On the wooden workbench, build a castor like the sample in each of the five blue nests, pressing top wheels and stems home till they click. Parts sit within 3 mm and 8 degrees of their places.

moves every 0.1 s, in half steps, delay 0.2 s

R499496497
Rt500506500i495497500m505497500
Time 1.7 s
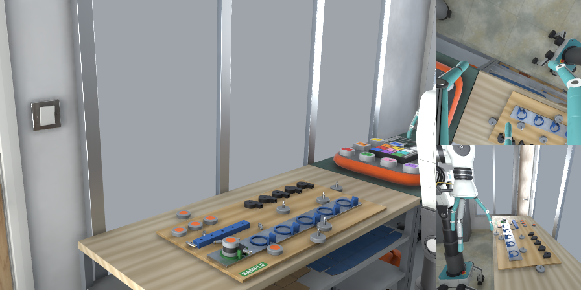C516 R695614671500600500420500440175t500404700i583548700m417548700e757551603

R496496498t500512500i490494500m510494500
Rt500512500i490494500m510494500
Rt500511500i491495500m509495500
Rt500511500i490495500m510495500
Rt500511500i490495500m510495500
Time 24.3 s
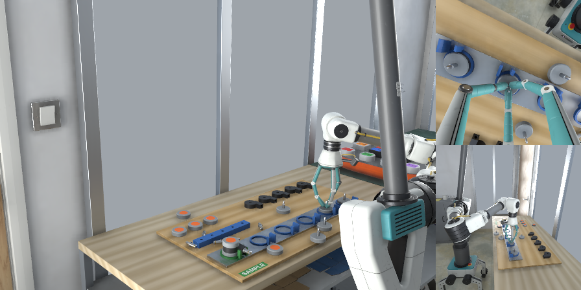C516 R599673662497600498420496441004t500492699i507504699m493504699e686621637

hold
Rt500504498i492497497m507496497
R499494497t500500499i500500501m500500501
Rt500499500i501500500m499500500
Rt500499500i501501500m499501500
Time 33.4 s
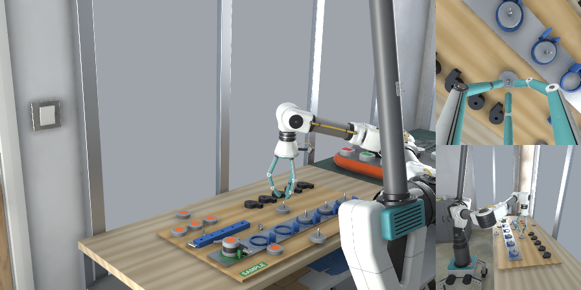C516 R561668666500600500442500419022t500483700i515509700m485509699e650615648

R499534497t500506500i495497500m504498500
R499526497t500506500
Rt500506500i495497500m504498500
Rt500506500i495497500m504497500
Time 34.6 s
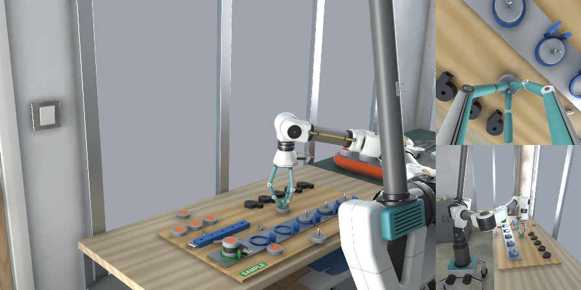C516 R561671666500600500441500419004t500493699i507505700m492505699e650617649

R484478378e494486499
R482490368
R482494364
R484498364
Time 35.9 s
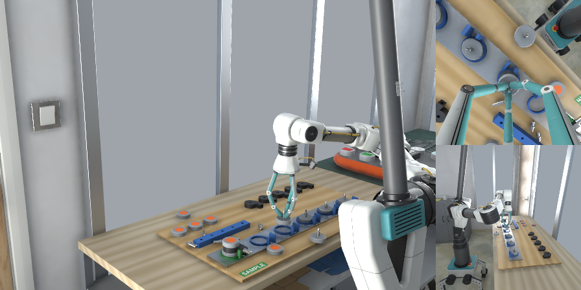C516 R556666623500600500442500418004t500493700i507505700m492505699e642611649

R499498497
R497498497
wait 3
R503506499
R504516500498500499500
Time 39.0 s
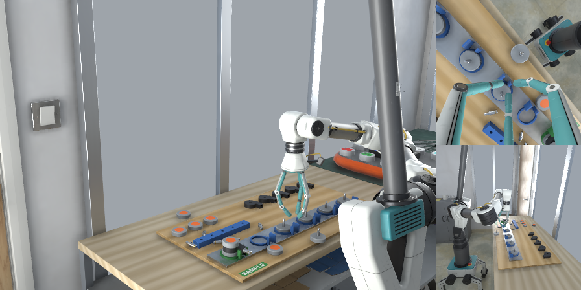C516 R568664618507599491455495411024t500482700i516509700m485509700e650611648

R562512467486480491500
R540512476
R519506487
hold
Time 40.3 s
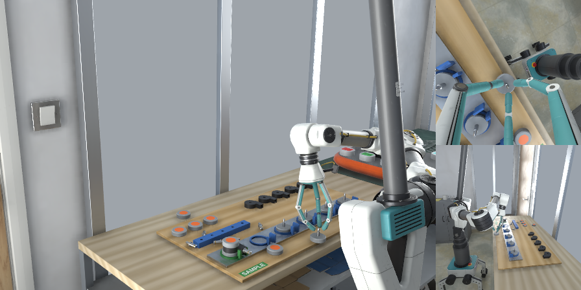C516 R582673611517597482469488406021t500484700i515509700m486509700e657617648

R500506496t500506500i495497500m505497500
Rt500506500i495497500m505497500
Rt500501500i494497500m501500500
R499498497t500505498i494496497m505497498
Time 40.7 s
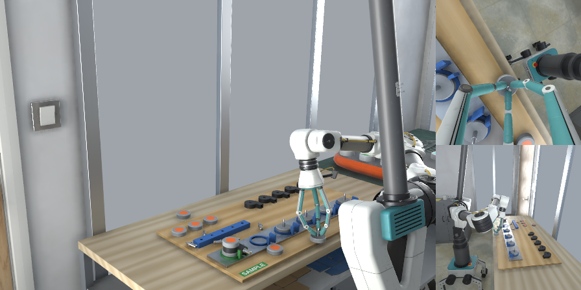C516 R582675611517597482469488406007t500491700i509505700m491505700e657618648

Rt500509496i489494494m511494495
Rt500511495i488493493m513492494
Rt500508497i490494496m510494496
Ri490493496
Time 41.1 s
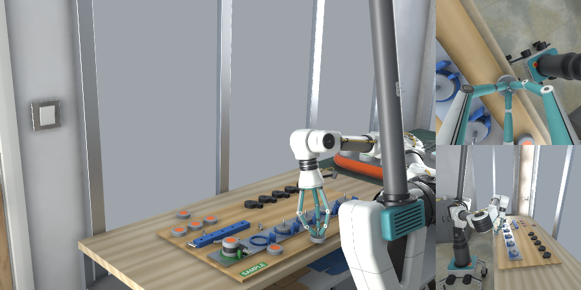C516 R582676611517597482469488406004t500493699i507505699m492505699e657618648

hold
R499482497i489493495
R499454497m511493495
R483434494t500508497e480466500
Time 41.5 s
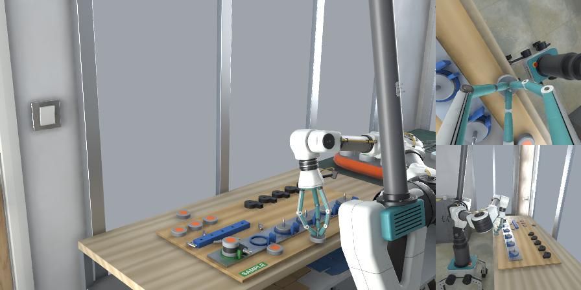C516 R582675611517597482469488406004t500493699i508505700m492505699e657618648

R452430489e451446501
R419446484i488493495e421442503
R392468481t500509497m512493495e397454503
R381486480e383476501
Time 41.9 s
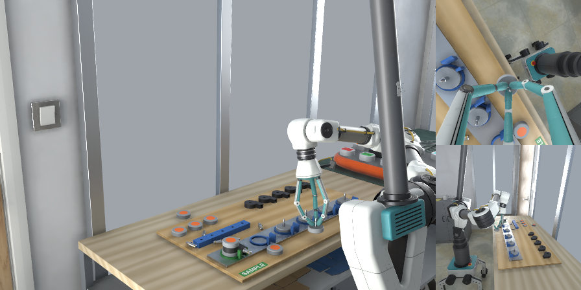C516 R575665610516597482469488406004t500493699i507505699m492505699e649610648

R375494479m512492495e378490496
R373498479i487492495e381496491
R373498479499500502500i487492494m513492494e381498485
R382504478t500510496e394500482
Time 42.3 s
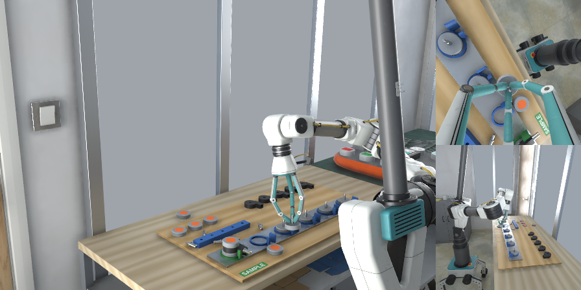C516 R555663607517597482469488406004t500493699i507505699m492505699e628606647

R398514481
R426516488i487492494m514492494
R460510492i486492494
hold
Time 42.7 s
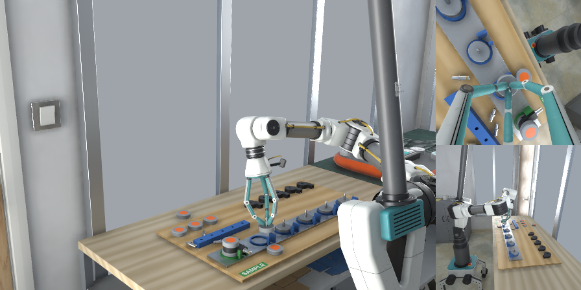C516 R536665604517597482469488406004t500493699i507505699m492505699e611606644

R497498497
hold
hold
hold
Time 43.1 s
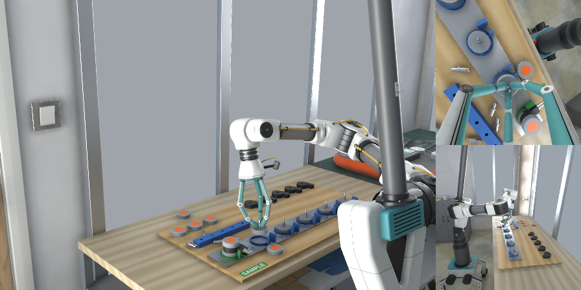C516 R534666604517597482469488406004t500493699i507505699m492505699e610606644

R502500496504500506500
R504504495508500510500
R506510496509500513500
R504518495508500510500
R502526496
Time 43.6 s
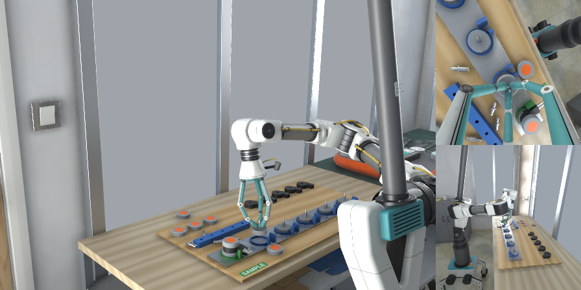C516 R535667604512598485470489405004t500493699i507505699m492505699e612607644

R500530496
R499528497
R499522497
R501512498
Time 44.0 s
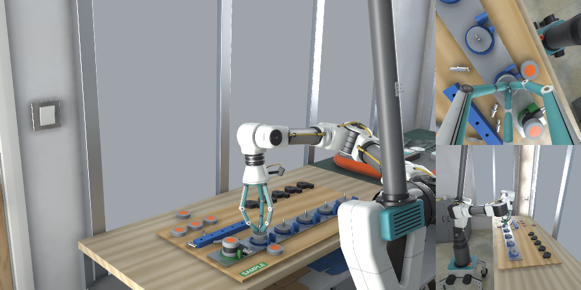C516 R535671604510599487470490405004t500493699i507505699m492505699e613609645

hold
R501500498
hold
hold
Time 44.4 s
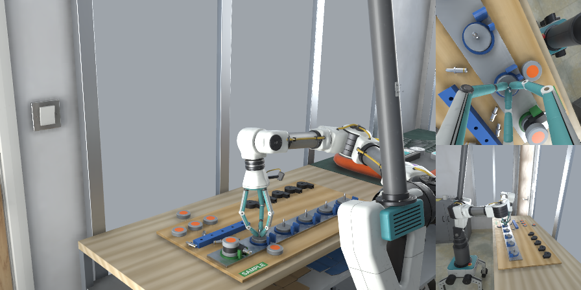C516 R535674604509599487470490405004t500493699i507505699m492505699e614610645

Rt500505498i493496497m507496497
R499496497t500499500i500500501m500500501
Ri501500500m499500500
Rt500499500i501501500m499501500
R499496497t500498500i502501499m498501499
R499488497t500497500
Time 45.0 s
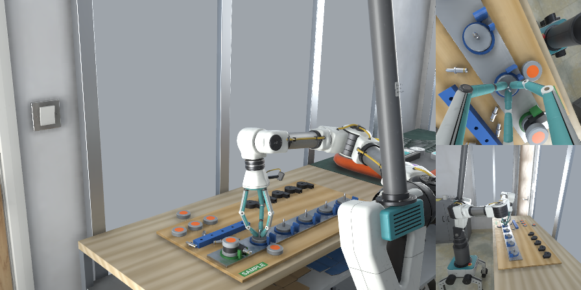C516 R535673604509599487470490405008t500491699i509505700m490505700e613610645

R501458498t500492500i506503500m494503500
R504432506t500497500i503501500m498501500e507462494
R516432543502504501500t500493500i506503500m495503500
R532456583504506502500t500490500i509505500m492505500
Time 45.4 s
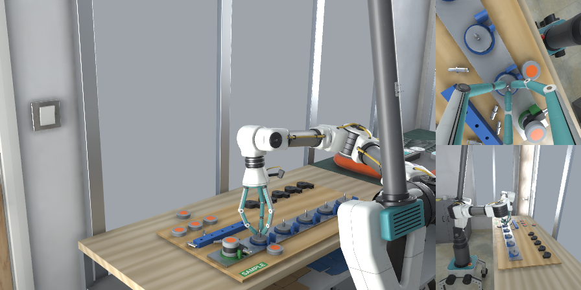C516 R535666605509599487470490405018t500485699i513508700m486508699e614608645

R545482618505508503500t500485500i513508500m487508500
R549494631505508503500t500485500i514508500m487508500
R551496632506508501500m491505500e574512512
R551496632506508501500e566510509
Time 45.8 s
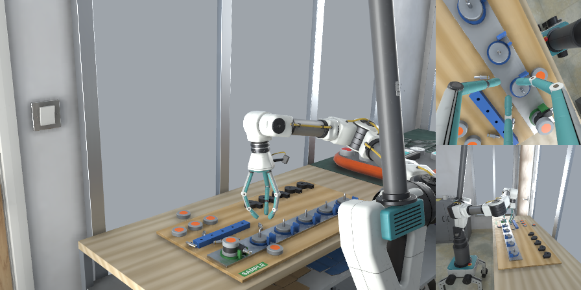C516 R541663622508599489466492406047t500470699i525515700m474515699e624607647

R551498632508508502500e561510506
R549498633507506503500e557512505
R549498633507506503500e549512503
R549496631507508503500e539512502
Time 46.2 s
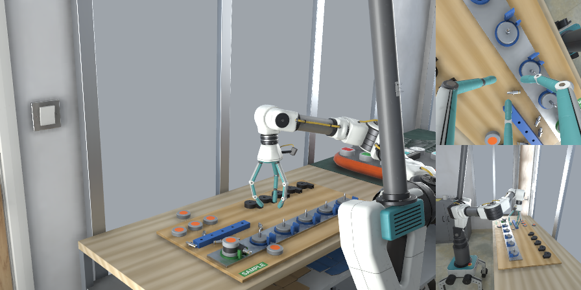C516 R549663645506599491462494408057t500465699i530518700m470517699e635608648

R551498632508508502500e535510501
R551498632508508502500
R551498632507508503500
R549498631507508503500
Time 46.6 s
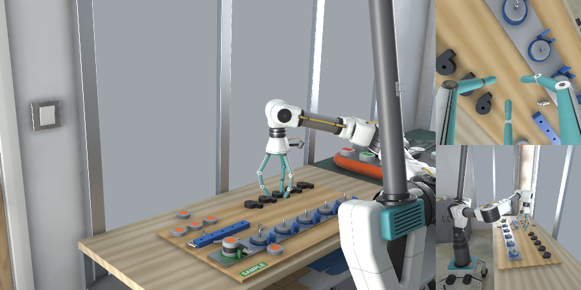C516 R558663668504600494458496409057t500465699i530518700m470517699e642609648

R549498631507508503500
R549498631507508503500e490504502
R549502631507508503500e481500502
R548508628507508503500e470500504
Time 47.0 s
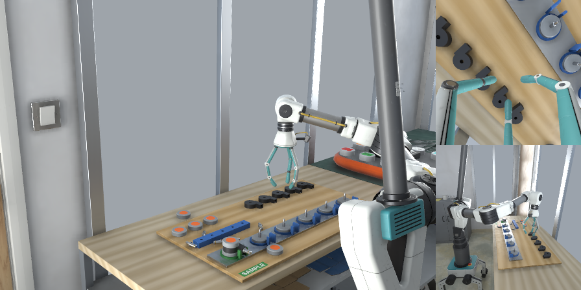C516 R566663692501600497454498411057t500465699i530518700m470517699e643611649

R543524612e466510502
R535538591e464516501
R522534557
hold
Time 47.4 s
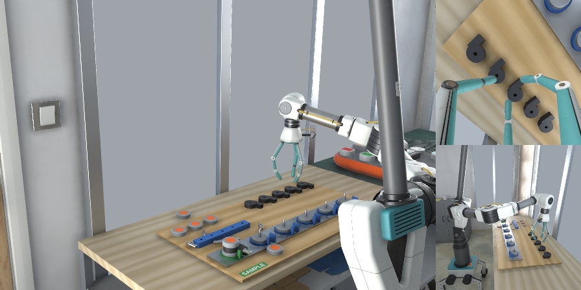C516 R573667712500600499451499413057t500465699i530518700m470517699e639611649

hold
R500498496503500499500
R500498496
hold
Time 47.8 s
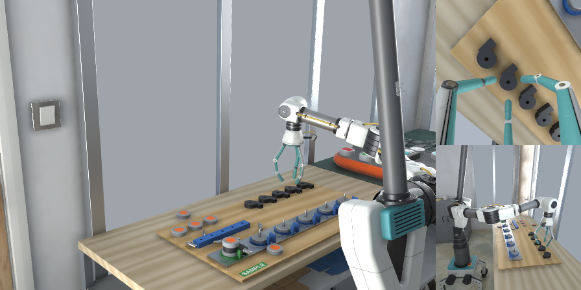C516 R575669716500600500451500413057t500465699i530518700m470517699e637612649

R499506497
R497520497
R497536497
R500544496
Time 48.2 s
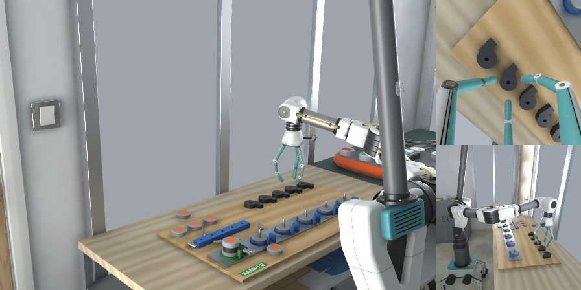C516 R575671716500600500451500413057t500465699i530518700m470517699e637613649

R500538496t500505500i496497500m504498500
R500530496
R500518496i496497500m504498500
Rt500505500i495498500m504498500
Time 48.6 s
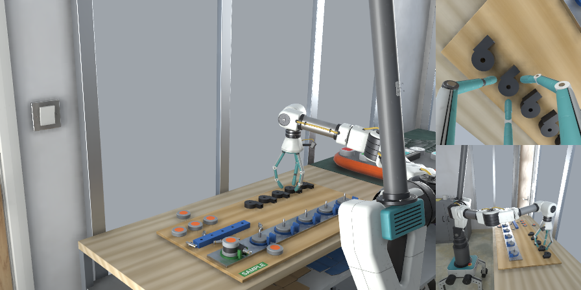C516 R575678716500600500451500413050t500469699i528516700m473516699e638617649

Ri495498500m504498500
R499498497t500505500i495498500m504498500
Rt500505500i496497500m504498500
Rt500503499i496497499m504498499
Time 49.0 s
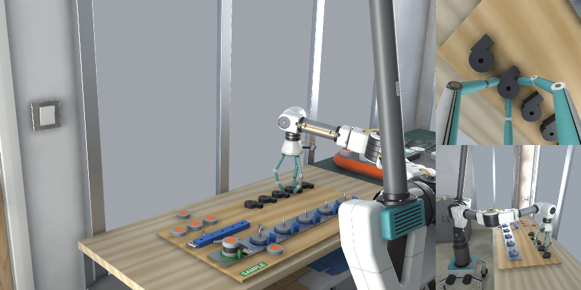C516 R574679716500600500451500413041t500474699i523514700m476514700e639617649

R500482496t500507498i490494497m510494497
R500452496t500511497i484490495m515490495
R508422488t500512497i484490495m515490495
R524402476e520460496
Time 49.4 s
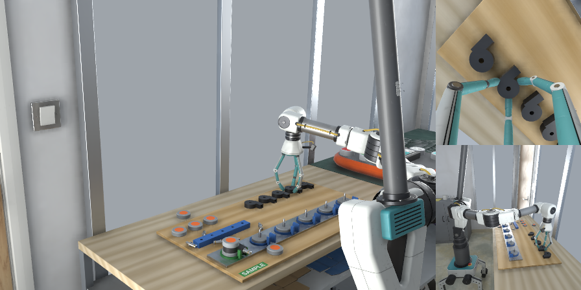C516 R574677716500600500451500413038t500475699i522513700m478513699e638616649

R548416458i485491495e558468494
R576446441i486491495e599486491
R594476427e624506485
R601492419e632516477
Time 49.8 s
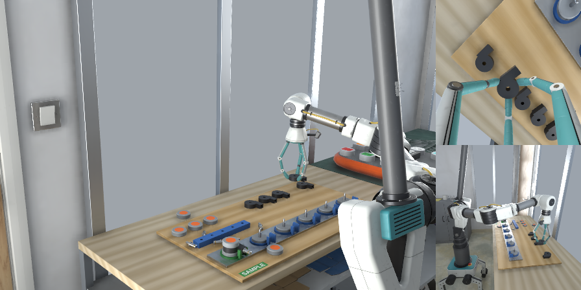C516 R583663709500600501451501413037t500475699i521513699m478513699e647611648

R603496416e629516469
R603496416498502499500i487490495e621516463
R603496416e618514455
R602496417
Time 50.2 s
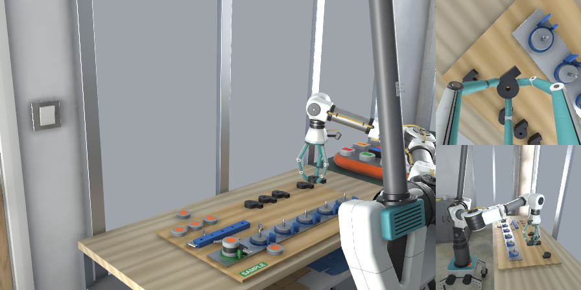C516 R599663698500600501451501413037t500475699i521513699m478513699e671613643

R596502421
R583512431
R561516449
R534510469
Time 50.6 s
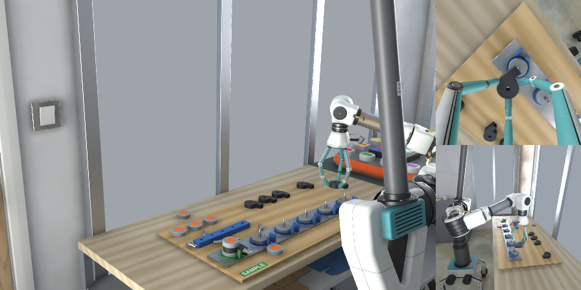C516 R617664683500600501450501413037t500475699i521513699m478513699e689616635

hold
Ri488489496m513490496
hold
hold
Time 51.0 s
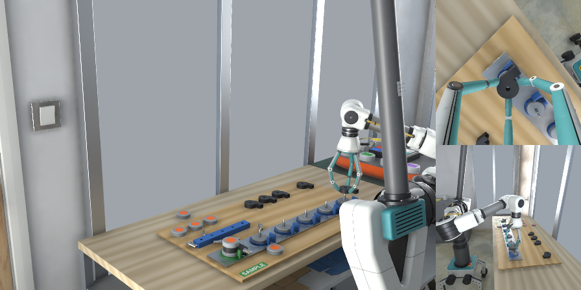C516 R620666681500600500450500413037t500475699i521512699m478513699e694617632

R499502497500492500500
R498510499498486499500
R499524497
R499536497500494500500
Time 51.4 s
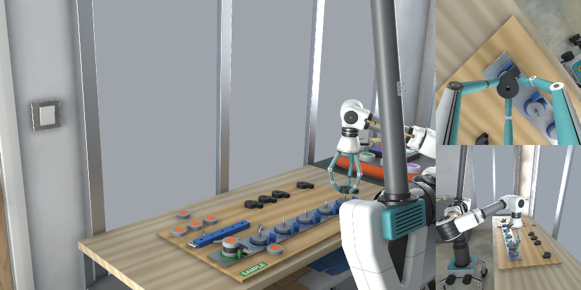C516 R620667681500600500454500411037t500474699i521512699m478513699e694617632

R499538497
R499530497
R499518497m512489496
hold
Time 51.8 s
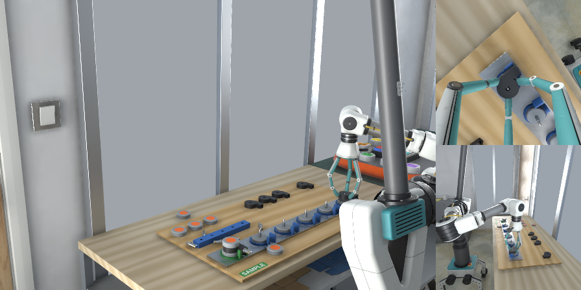C516 R620672681500600500456500410037t500475699i521512699m478513699e694619631

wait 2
Rt500509498i491492497m509492497
R499494497t500503499i497497499m503497499
Rt500499500i501500500m499500500
Rt500499500i501501500m499501500
R501494498t500499500i502501500m498501500
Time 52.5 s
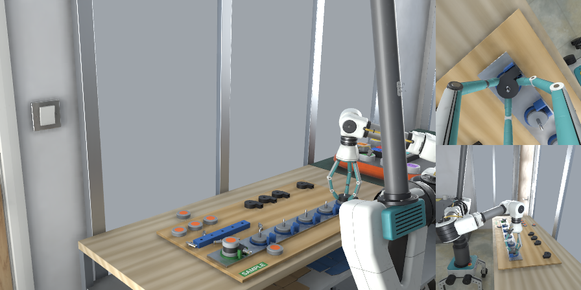C516 R620674681500600500456500410039t500473699i522513699m478513699e695619631

R499488497t500498500i502501500m498501500
R498460499t500494500i506503500m495503500
R491436509t500493500i507503500m494503500
R470438541502502501500t500495500i505503500e450478532
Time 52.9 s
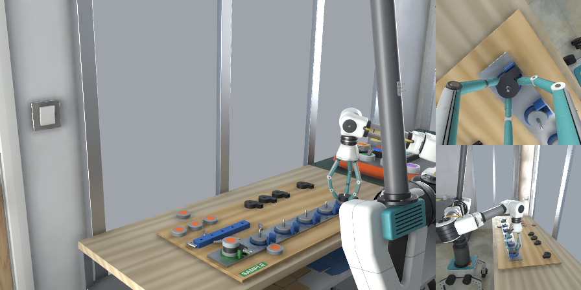C516 R620672681500600500456500410046t500470699i525515700m475515699e694619632

R447462577503502499500e421478547
R430486604504504500500m499501500e402482554
R423496614504504500500e389486554
R423496614506504501500e379488552
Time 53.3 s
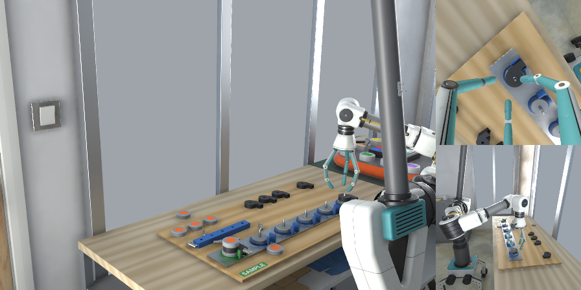C516 R614664690500600500455500411056t500465699i530517700m470517699e683615638

R422496616506504501500e374488543
R422500616509504500500e362488540
R424504612507504499500
R431520600506504501500
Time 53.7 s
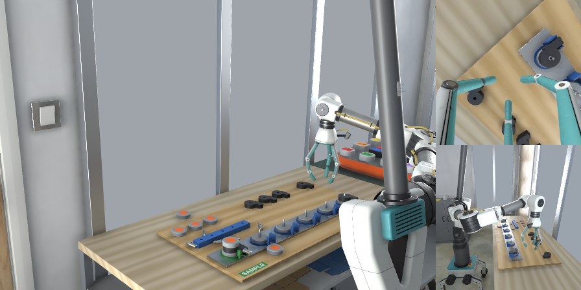C516 R599664713500600502452502412057t500465699i530517700m470517699e662612646

R444532582
R467530551
R485516524504500500500
hold
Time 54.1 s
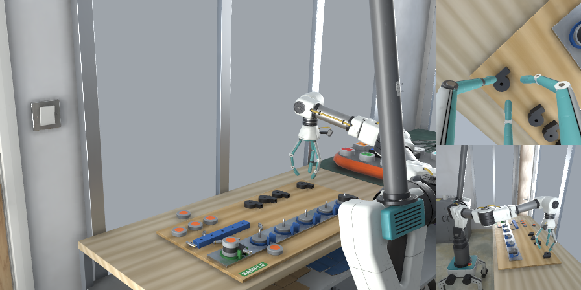C516 R589668727500600503451503413057t500465699i530517700m470517699e640612649

hold
hold
R500514496
R501530494
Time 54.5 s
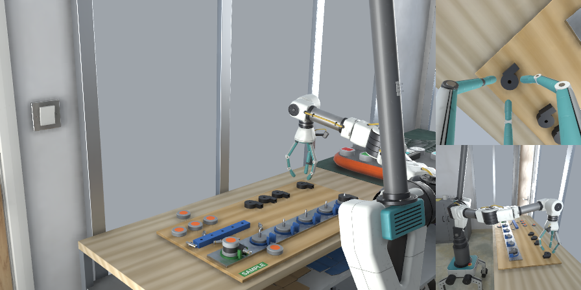C516 R588669729500600505451504413057t500465699i530517700m470517699e639613649

R501542494
R501542494502502501500t500503500i498498500m502499500
R500534496t500505500i496497500m504498500
R500526496i496497500
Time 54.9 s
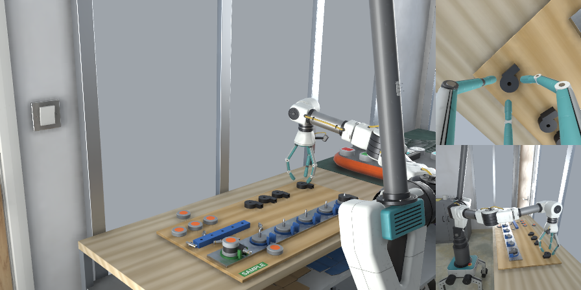C516 R588675729500600505451505413057t500465699i530517700m470517699e641616649

Rt500505500i495498500m504498500
R500506496t500505500i495498500m504498500
Rt500505500i495498500m504498500
Rt500505500i496497500m504498500
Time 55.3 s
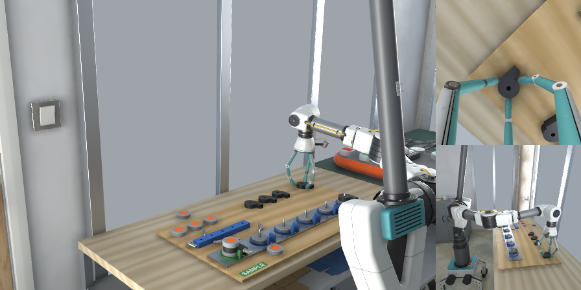C516 R588679729500600506450505413043t500473699i524514700m475515699e642618649

Rt500501500i498499500m501499500
R500492496t500505498i493495497m507496498
R500466496t500510497i487492495m513492496e485482500
R499436493t500513496i484490494m516491495
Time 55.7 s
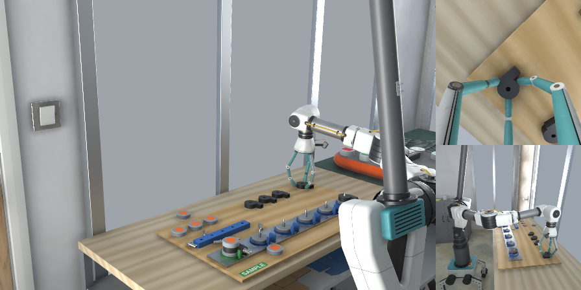C516 R588679729500600506450505413040t500474700i522513700m476514699e643618649

R502410477
R505406452i486491496
R511430419
R517460393t500511497m515491495e594496488
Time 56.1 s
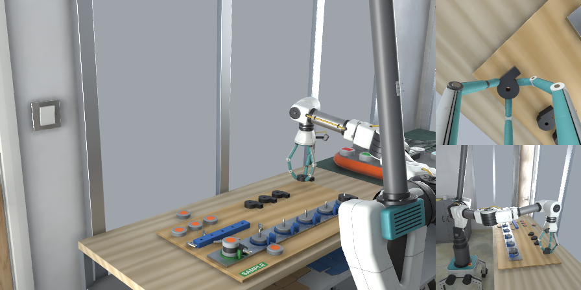C516 R589666725500600506450505413038t500475699i521513699m477514699e644612649

R521484375e602506485
R519494368498500499500e600508478
R519498365
R519498365
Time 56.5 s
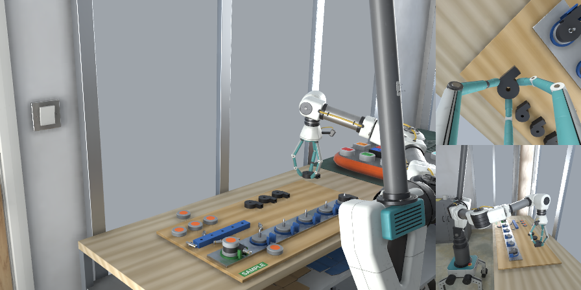C516 R592663705500600507450506413038t500475699i521513699m478514699e662612646

R518498367
R518498367i485490495m514490496
R518498367
R519500370e554500474
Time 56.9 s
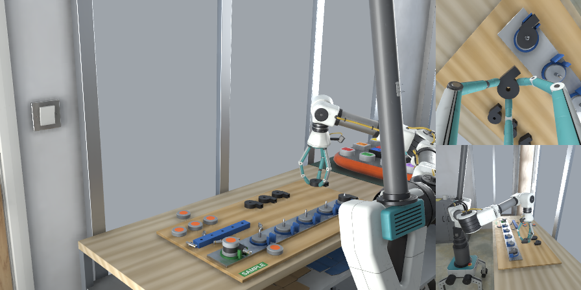C516 R595663685500600507450506414038t500475699i521513699m478514699e675614642

R515506381
R512514402
R507516437
R504510469
